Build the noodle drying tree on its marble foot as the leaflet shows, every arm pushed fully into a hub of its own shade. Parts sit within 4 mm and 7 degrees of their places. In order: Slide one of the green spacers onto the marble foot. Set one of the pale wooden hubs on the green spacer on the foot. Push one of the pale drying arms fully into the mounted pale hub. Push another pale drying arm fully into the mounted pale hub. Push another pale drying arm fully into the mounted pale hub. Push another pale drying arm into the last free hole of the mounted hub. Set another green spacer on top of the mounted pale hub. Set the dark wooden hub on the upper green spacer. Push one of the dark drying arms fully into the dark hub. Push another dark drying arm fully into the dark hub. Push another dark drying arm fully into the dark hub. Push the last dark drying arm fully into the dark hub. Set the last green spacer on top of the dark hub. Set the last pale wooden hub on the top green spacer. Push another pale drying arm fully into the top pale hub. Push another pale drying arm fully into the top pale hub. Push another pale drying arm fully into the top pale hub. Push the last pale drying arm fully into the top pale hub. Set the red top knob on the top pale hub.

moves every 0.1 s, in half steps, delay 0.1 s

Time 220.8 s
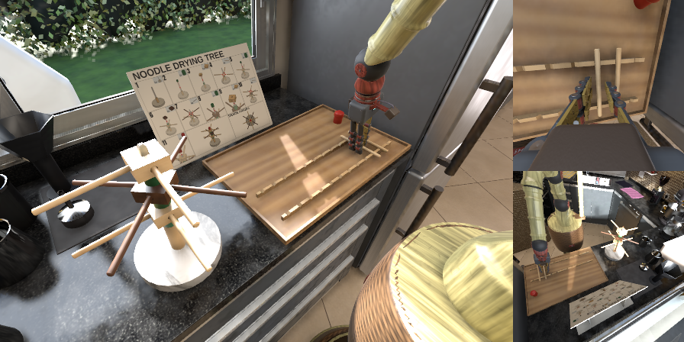C542 R581628422518597514575477562028e582479347

hold
R501498499500500500500
hold
R499496499
hold
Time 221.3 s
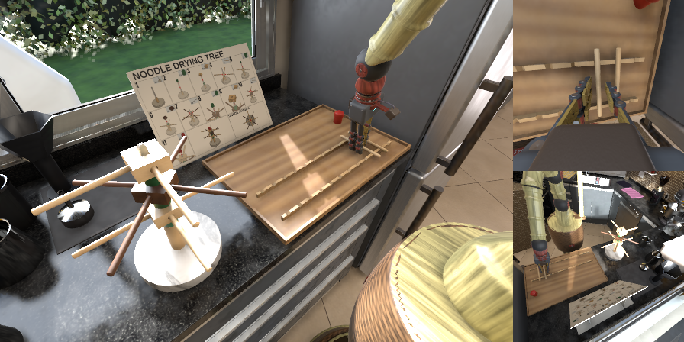C542 R581629422517597515575477562027e582479347

hold
hold
hold
hold
hold
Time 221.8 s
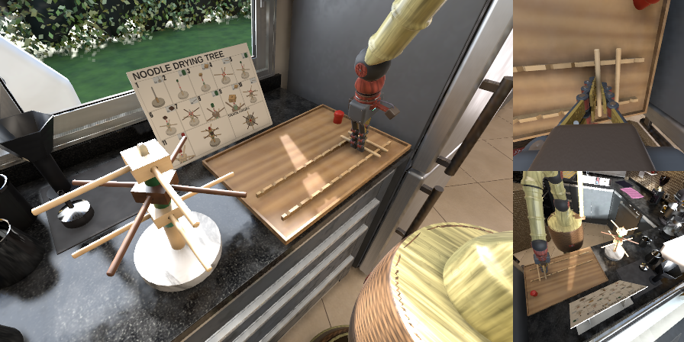C542 R581628422517597515575477562009e582479347

hold
R500472497
R499446496
R484420488500494500500
R466414472499484501500
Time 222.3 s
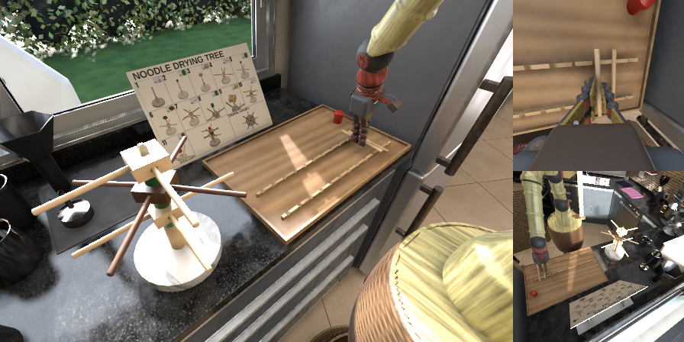C542 R581621422517597515575477562008e583476344

R437420456497472503500
R410434438493460504500
R394444428493454504500
R388446426493450504500
R388448423490450504500
